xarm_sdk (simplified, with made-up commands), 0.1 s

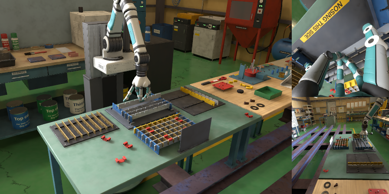R 477 -50 70, 1 -1 -100, 100 0 1, 2, tips 0 -8 146, 89 -29 145, 6 7 147, -6 7 147, -95 -31 143. Base. Camera 1586 -851 703, -73 55 -41, 59 81 3
arm.set_servo_cartesian([477.3, -50.0, 70.0, 179.2, 0.7, 90.0])
arm.set_gripper_position(10)
arm.move_thumb(0.0, -7.9, 146.4)
arm.move_index(89.1, -28.8, 145.0)
arm.move_middle(6.3, 7.3, 147.2)
arm.move_ring(-5.8, 7.2, 146.9)
arm.move_little(-94.6, -30.7, 143.4)
base.move(0.0, 0.0, 0.0)

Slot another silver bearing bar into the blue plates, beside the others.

arm.set_servo_cartesian([477.6, -50.2, 65.2, 179.4, 0.9, 89.9])
arm.set_gripper_position(0)
arm.move_thumb(0.0, 2.3, 140.4)
arm.move_index(89.3, -28.9, 144.5)
arm.move_middle(-0.8, -1.5, 140.5)
arm.move_ring(2.0, -2.6, 139.3)
arm.move_little(-99.6, -32.6, 139.5)
